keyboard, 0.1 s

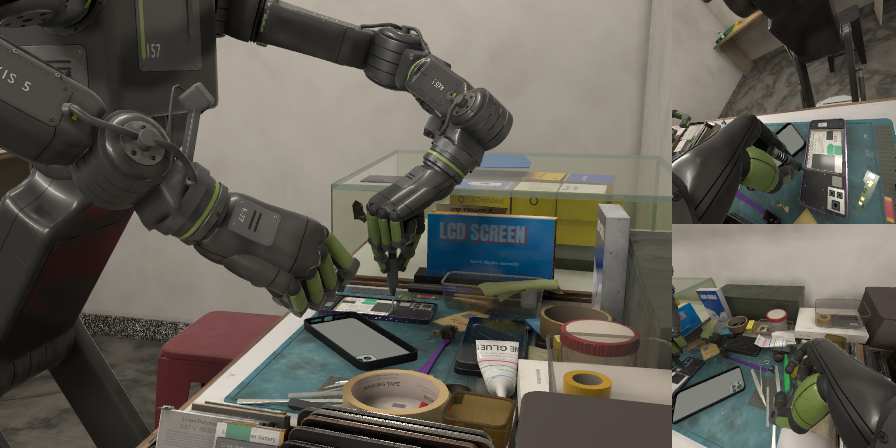R -31 214 699, 20 76 61, 95 0 -30, 16, tips 17 25 107, 17 69 108, 6 44 74, -10 40 66, -21 39 59. L 73 263 978, -5 100 7, 95 3 30, 2, tips 17 -34 124, 16 -56 126, 6 -45 62, -10 -44 55, -20 -38 54. Base. Camera 349, 0 21 98, 100 1 0

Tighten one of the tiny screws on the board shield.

L> a1 e4 x2
